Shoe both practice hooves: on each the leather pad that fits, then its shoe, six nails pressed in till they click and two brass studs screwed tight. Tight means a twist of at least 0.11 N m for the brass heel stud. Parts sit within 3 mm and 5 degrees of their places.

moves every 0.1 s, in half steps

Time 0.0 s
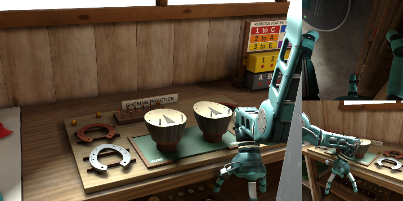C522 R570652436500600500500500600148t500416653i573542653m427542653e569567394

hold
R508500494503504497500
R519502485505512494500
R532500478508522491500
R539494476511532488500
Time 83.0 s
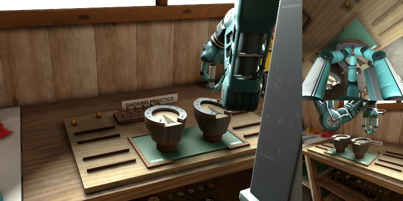C522 R554587499500600501564500424003t500491652i510506652m492504652e557566432

hold
hold
hold
R499504501
R497508503499500501500
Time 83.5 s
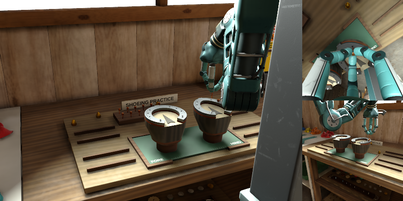C522 R553587500500600500564500423003t500491652i510506652m492504652e557566432

R497512503
R499512501
R501512499
R500512497i485490490m515492491
R500512497i485490490m515492491
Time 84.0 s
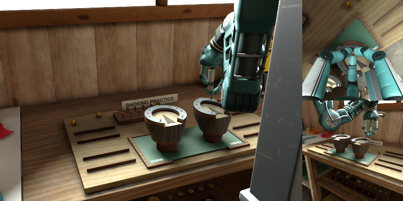C522 R553590500500600500564500423003t500491652i510506652m492504652e557567431

R501512499i485490490m515492491
R501512499i485490490
R501512499i485490490
R500510500i485490490
R500506500i485490490
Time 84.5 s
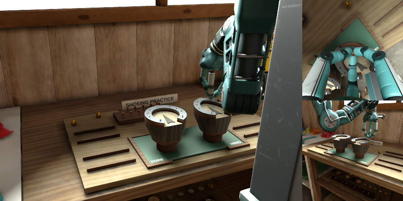C522 R553593500500600500564500423003t500491652i510506652m492504652e556567429

Ri485489490m515492491
Rt501511494i485490490m515492490
Rt500509495i488491492m512494492
Rt500504498i495497497m505498497
R500500500t500499500i501500500m499500500
R500498500t500499500
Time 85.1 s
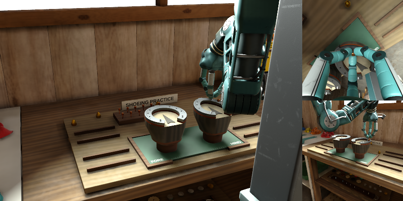C522 R553593499500600500564500423005t500490652i511506652m491505652e556567429

Rt500498500i501501500m499501500
R501492501t500498500i502501500m498501500
R501486501t500501500i499499500m502499499
R500482500t500506498i493496497m509495496
R500484500t500511495i487493493m514492492
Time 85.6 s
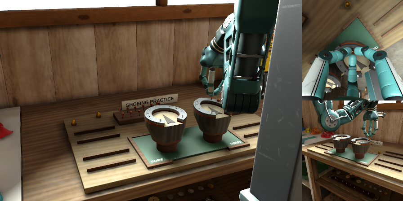C522 R553590499500600500564500423005t500490652i510506652m491505652e557567430

Rt500507496i491495495m510494494
Rt500504498i495497497m506496496
R500502500t500498502i503502503m498501502
R500504500t500501502i500500503m501499502
R500510500t500503501i499499502
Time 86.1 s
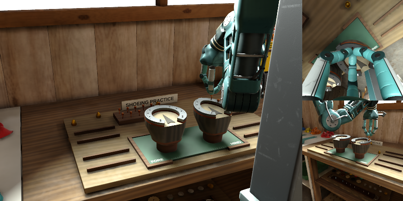C522 R553590500500600500564500423002t500491652i509505652m493504652e557567431

R500516500t500505500i496498500m504498500
R500522500t500503498i497498498m503498498
R500528500t500507496i491495495m508495495
R500528500
R500524503
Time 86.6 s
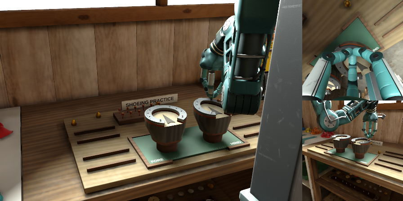C522 R553593499500600500564500423000t500492653i507504653m494503652e556567429

R500518503
hold
hold
R493498504t500506497i493496496m507496497
R483482509t500500499i499499498m501499499
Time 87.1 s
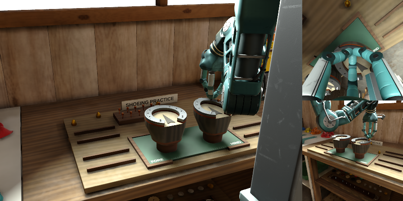C522 R553593499500600500564500423000t500492653i507504653m494504652e556567429

R451484520t500493500i505503500m494503500
R422496528500498500500t500491500i507504500m492505500
R402514532
R398524533501496499500
R401534533i502501500
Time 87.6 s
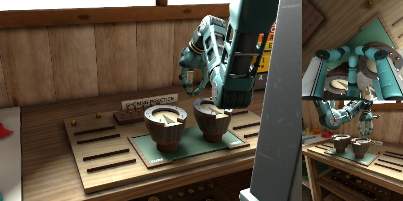C522 R537593505500600499565499424015t500484653i513508652m487508652e551566435

R404538536501498501500
R405540534500498503500
R405538534
R404538533501498501500
R404538533501498501500
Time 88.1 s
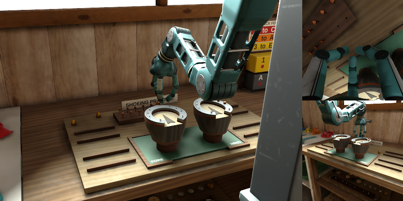C522 R509604515500600499567499426017t500483653i515508652m486508652e542562442

R409536533501498501500
R418534530501498501500
R437526523501498501500
R455518516
R478508509
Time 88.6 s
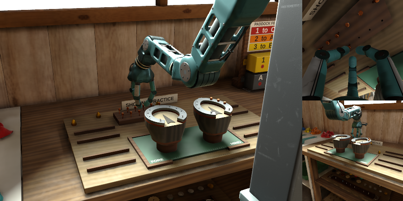C522 R491612521500600499568499427017t500483653i515508652m486508652e532556450

hold
hold
R501500499
R500502500
R500510500
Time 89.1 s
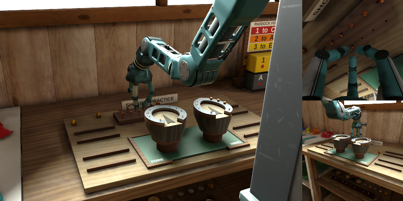C522 R490612522500600500568500427017t500483653i515508652m486508652e532556450

R499518501
R500524500
R499526501t500503500i498499500m502499500
R500522500t500505500i496498500m504498500
R500516500t500505500m504498500
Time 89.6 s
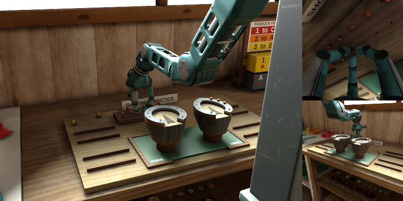C522 R489618522500600499568500427013t500486653i513508652m487508653e532555451

Rt500505500i496498500m504497500
R500504500t500505500i496498500m504497500
Rt500505500i496497500m505497500
Rt500503498i496498498m504498498
Rt500508495i490494493m510494493
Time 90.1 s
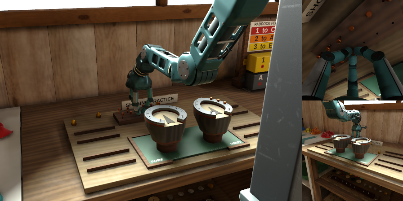C522 R489618522500600500568500427005t500490654i510506653m490506654e532555451

Rt500512492i484491489m516491489
R500496500t500513493m516491489
R501476499t500512493
R510452495
R536442482
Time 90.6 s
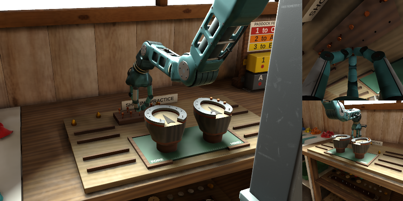C522 R490614522500600500568500427003t500491652i509505652m491505652e532556450

R565442465
R586446452500500500500
R594448449
R596452447
R594452449
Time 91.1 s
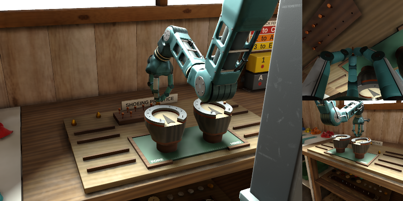C522 R510600511499600501568501427003t500491652i509505652m491505652e543564438

R596452450
R596452450
R593456450499502499500
R586460452
R569472461
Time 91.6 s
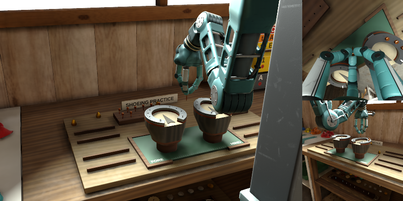C522 R534588498499600501568501426003t500491652i509505652m491505652e551567430

R550486473
R526498486
R510500495
hold
R500500503499500499500
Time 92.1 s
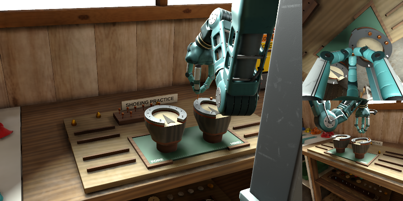C522 R540586494500600501568501426003t500491652i509505652m491505652e553568428

hold
R500500500
hold
R500504500
R499508501
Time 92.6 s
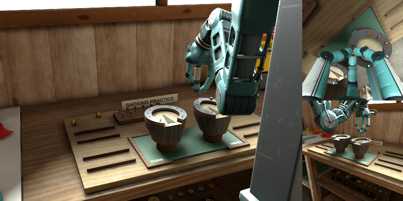C522 R541587494500600500568500426003t500491652i509505652m491505652e553568428

R499510501
R499510501
R500512500
R500512500
R501512499
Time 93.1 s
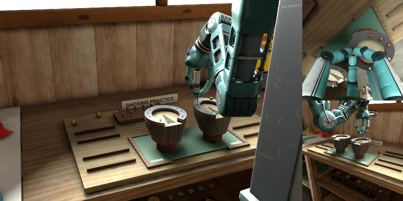C522 R540590495500600500568500426003t500491652i509505652m491505652e553568426

R501512499
R501512499
R500512500
R500512500
hold
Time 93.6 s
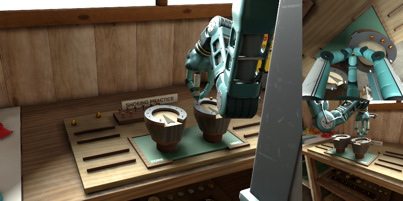C522 R541592494500600500568500426003t500491652i509505652m491505652e553568425

hold
R500502500
hold
Rt500506497i491495495m509495495
R500500500t500501500i499499500m501499500
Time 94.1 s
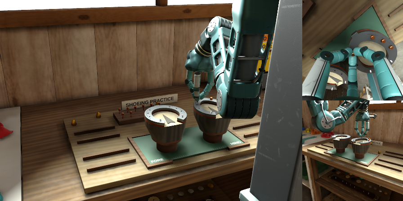C522 R541593494500600500568500426004t500491652i509505652m491505652e553568425

Rt500499500i501500500m499500500
R500498500t500499500i501501500m499501500
R500496500t500498499i502501499m499501499
R500490500t500498499m498501499
R500484500t500504498i495497497m506497497
